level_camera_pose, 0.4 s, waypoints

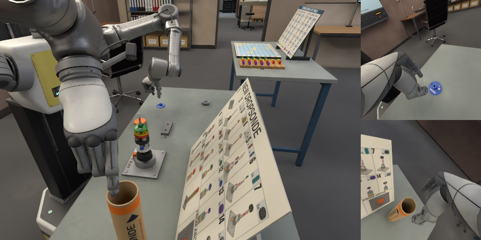R -118 253 267, 1 100 0, 32 0 -95, 48, tips 11 7 134, 16 95 135, 7 47 80, -11 43 71. L -138 482 1069, 17 96 22, 73 3 -68, 17, tips 15 -28 134, 17 -74 135, 7 -46 80, -11 -43 71. Base. Camera 566, -1 52 86, 100 1 0
R470563317501600500532500405048t500500500i500500500m500500500r500500500 L466620517517596522573503432017t500500500i500500500m500500500r500500500 B500500500

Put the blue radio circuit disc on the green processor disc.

R471563317500600500532500405048m499500500 L469631521517596522573503432016t500501500
